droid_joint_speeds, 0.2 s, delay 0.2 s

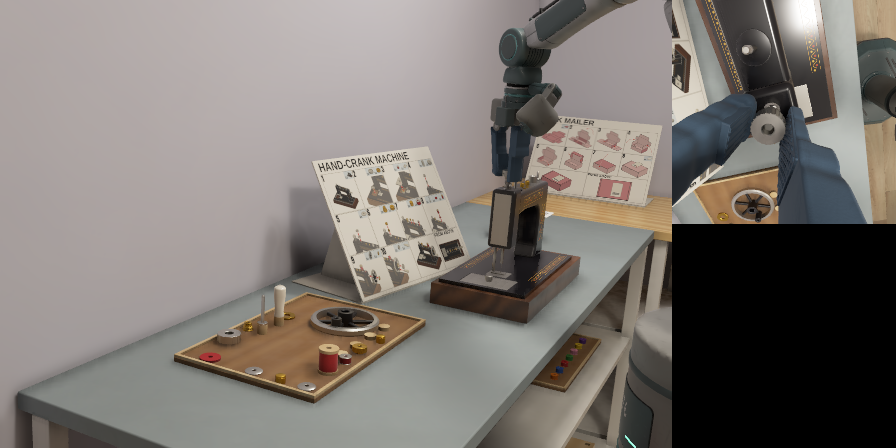R joints 59 24 93 0 63 -94, 319 -477 262, -1 0 -100, -59 81 0, 24. Torso joints 167. Base. Camera 498 1157 521, 10 -97 -23, -99 -11 5

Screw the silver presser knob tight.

[-0.03, 0.05, -0.07, 0.01, 0.04, 2.16, 0.79, 0.000, 0.000, 0.000, 0.00]
